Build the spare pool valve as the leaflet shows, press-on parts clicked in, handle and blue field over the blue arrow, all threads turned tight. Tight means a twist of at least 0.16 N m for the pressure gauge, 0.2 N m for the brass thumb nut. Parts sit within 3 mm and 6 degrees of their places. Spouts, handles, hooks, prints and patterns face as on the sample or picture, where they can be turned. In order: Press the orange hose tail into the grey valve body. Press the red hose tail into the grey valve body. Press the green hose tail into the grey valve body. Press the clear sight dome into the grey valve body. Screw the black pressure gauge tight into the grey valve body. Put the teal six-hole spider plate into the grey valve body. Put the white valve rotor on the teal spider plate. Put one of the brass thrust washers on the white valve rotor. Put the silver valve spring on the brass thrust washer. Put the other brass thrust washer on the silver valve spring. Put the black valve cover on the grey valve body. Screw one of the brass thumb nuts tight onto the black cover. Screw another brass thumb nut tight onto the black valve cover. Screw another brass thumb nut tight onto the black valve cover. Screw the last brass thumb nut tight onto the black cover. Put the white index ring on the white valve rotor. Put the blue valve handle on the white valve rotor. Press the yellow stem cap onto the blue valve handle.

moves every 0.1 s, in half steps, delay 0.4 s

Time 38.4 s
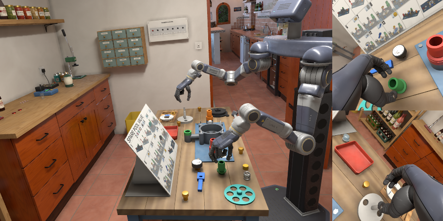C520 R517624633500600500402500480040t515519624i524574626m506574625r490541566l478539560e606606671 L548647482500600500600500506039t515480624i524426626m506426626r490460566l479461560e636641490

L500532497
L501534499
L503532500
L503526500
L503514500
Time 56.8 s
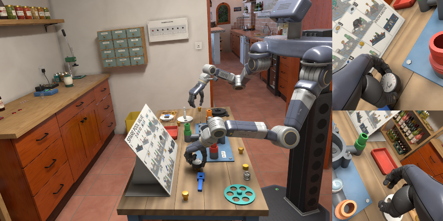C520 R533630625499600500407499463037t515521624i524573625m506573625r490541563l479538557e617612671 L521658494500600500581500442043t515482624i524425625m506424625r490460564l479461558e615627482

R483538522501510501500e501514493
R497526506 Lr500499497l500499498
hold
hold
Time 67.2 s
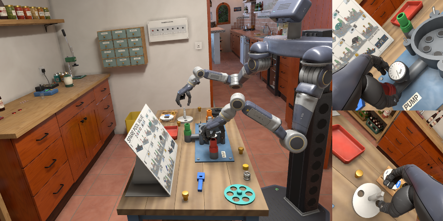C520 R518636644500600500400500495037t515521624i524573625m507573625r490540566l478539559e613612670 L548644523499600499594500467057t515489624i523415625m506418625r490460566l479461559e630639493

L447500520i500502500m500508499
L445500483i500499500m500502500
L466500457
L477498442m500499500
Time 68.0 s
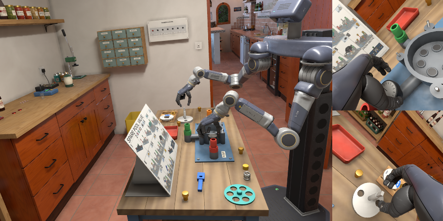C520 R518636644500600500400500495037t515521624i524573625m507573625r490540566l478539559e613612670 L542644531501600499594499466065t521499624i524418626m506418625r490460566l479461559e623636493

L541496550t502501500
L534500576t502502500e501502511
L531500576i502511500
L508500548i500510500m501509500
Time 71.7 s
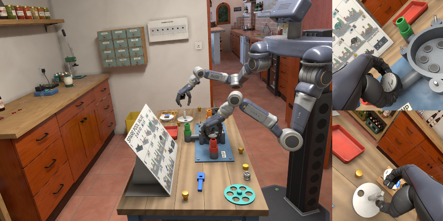C520 R518636644500600500400500495037t515521624i524573625m507573625r490540566l478539559e613612670 L546644530500600500592500461042t515482624i524425625m506425625r490460563l479461556e627638493

L503498500501570501500r500499497l500499498
L504498498500552500500
L504498498500528500500t494474494m501511497l500499498
Lr499499499
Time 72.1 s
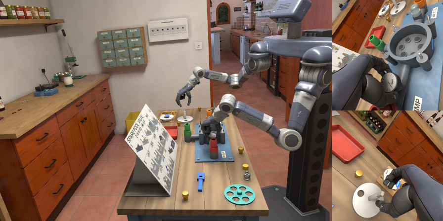C520 R518636644500600500400500495037t515521624i524573625m507573625r490540566l478539559e613612670 L546644530500600500548500413041t519482624i524425625m505427625r490460559l479460553e619632486

hold
L504498498500502500500t492475493r499499499l500499499
Lt493481496i499511498m501509498r500499499
Lt498494499i500504499m501503499r501500500l501500500
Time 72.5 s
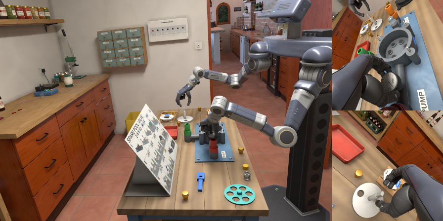C520 R518636644500600500400500495037t515521624i524573625m507573625r490540566l478539559e614612670 L546644530500600500527500404041t520482624i524425625m505427625r490459557l478459551e614628485

L504492498t500501500i500499500m500499500r500501501l500501501
L504474498t500502500i500498500m500498500
L503450494t501503500i500497500m500497500
L506430473500496500500t501504500i500496500m500497500
L508426446500488500500t498507500i500494500m501492500r500500502l500500502
L512450412500480500500t496505500r500501506l501500503
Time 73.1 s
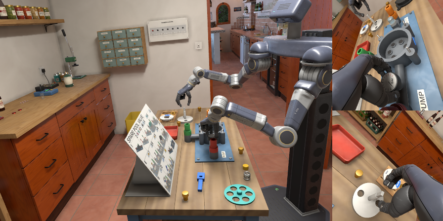C520 R518636644500600500400500495037t515521624i524573625m507573625r490540566l478539559e614612670 L546643530500600500527500404044t520483624i524424625m505425625r490459557l478459551e614628485

L516480386500476500500t496503500i499497500l501501503
L518494374500474500500t497501500r500500503l501502504
L518498374500472500500m501500500r500500502
L517500376500474500500t499500500r500500502l501501503e535500461
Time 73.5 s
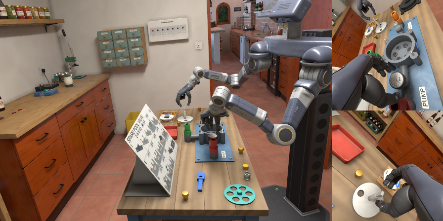C520 R518636644500600500400500495037t515521624i524573625m507573625r490540566l478539559e614612670 L547629522499600500532500405054t520488625i524418625m505419625r490459558l478459553e612624480

L517500376500474500500t499500500r500500502l500500502e537490450
L518498374500472500500r500500502e538484448
L518500374500472500500l500500502e533486457
L517502376500474500500
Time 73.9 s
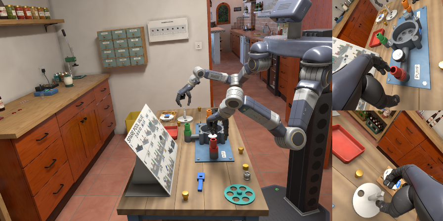C520 R518636644500600500400500495037t515521624i524573625m507573625r490540566l478539559e614612670 L551628495499600500551500414059t516490625i523417625m506416625r490460563l479461557e620625472

L514508379499474499500
L514534392497472500500
L514568413499474501500
L510596450500476500500
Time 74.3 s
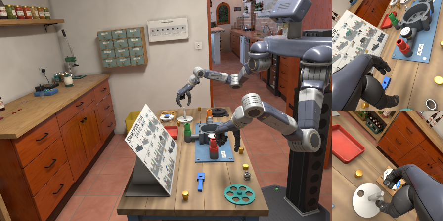C520 R518636644500600500400500495037t515521624i524573625m507573625r490540566l478539559e614612670 L554628467499600501568501426059t515490625i523417625m506416625r490460566l478461559e628623462

L503604481500480500500
L501588499497488500500
L501562501
L501530501
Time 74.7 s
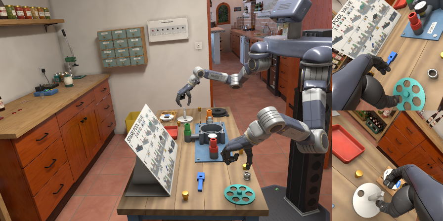C520 R518636644500600500400500495037t515521624i524573625m507573625r490540566l478539559e613612670 L557639446499600501581501441059t515490624i523417625m506416625r490460566l479461560e634626462

L501508501
hold
hold
hold
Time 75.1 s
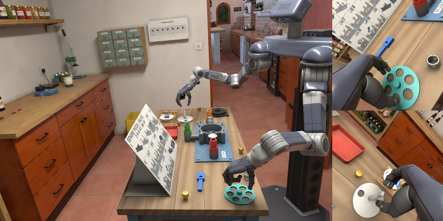C520 R518636644500600500400500495037t515521624i524573625m507573625r490540566l478539559e613612670 L557656444500600500585500448059t515490624i523417625m506416625r490460566l479461560e637631467

hold
hold
L501498501
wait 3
L503506500t500492500i500508500m500509500
L503514500t500488500i500512500m500512500
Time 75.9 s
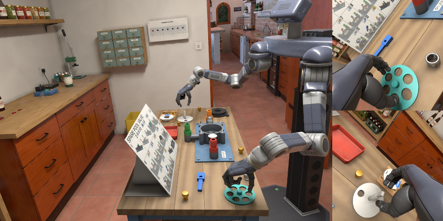C520 R518636644500600500400500495037t515521624i524573625m507573625r490540566l478539559e613612670 L557656445500600499585500448059t515490624i523417625m506416625r490460566l479461560e637631468

L501516499503498500500t500488500i500512500m500512500
L500516500t500491500i500505500m500505500
L501516501t500497500i500504500m500504500
L503516500t499500500i501500500m500501500
Lt500495499i500504500m500505499l500500499
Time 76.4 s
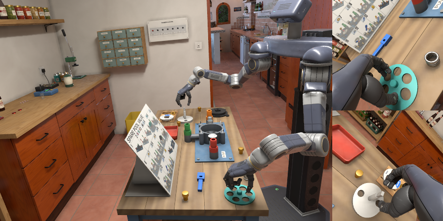C520 R518636644500600500400500495037t515521624i524573625m507573625r490540566l478539559e613612670 L557659445500600500585500448038t515480625i523427625m506427625r490460566l479461560e637631468

Lt500498500i500501500m500501500
Lt501491498i499505499m500505499r500500499
L501500501t500501500i500499500m500499500r500500501l501500500
Lt500498500i500504500m500503500
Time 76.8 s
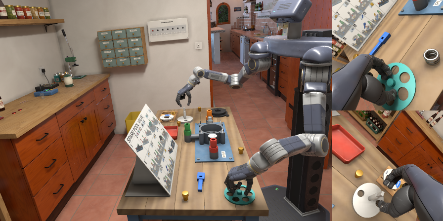C520 R518636644500600500400500495037t515521624i524573625m507573625r490540566l478539559e613612670 L557662445500600501586500448031t515477624i524430625m506431625r490460566l478461560e638632469

Lt499499501m500504501r500500501
Li500504500
Lt500496500i500505500m500505500
Lt500495500m500506500
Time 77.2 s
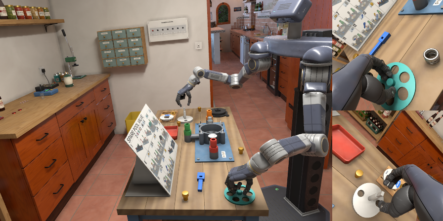C520 R518636644500600500400500495037t515521624i524573625m507573625r490540566l478539559e613612670 L557662445500600501586500448025t515473624i524433625m506433625r490460566l479461559e638632469

Li500505500m500506500
Lt500499500i500501500m500501500
Lt501492498i499503499m500503498r500500499
Lt502484495i499506498m499506496r500500497l500500498
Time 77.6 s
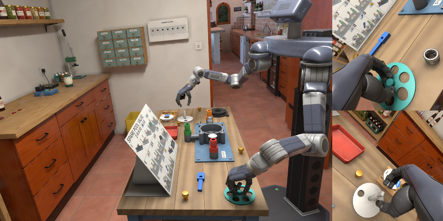C520 R518636644500600500400500495037t515521624i524573625m507573625r490540566l478539559e613612670 L557662445500600501586500448015t515469624i524438625m506439626r490460566l479461559e638632469

Lt502479493i499509497m499510495
Lt502481493r500500497l501500497
Lt501481493i498510496m500511495r500500497
Lr500500497l501499497
Lr500500497
